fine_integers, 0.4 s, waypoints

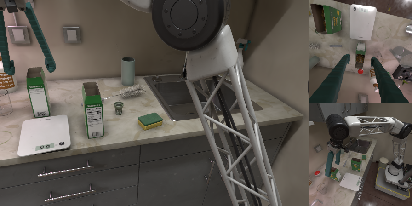R 778 652 1139, 41 4 -91, -9 100 0, 112. Camera -115 461 1471, 81 -30 -50, -31 -95 8
77755,65189,113868,-1224,27179,263,11203

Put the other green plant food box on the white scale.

79154,65282,110513,-1128,27328,248,10402
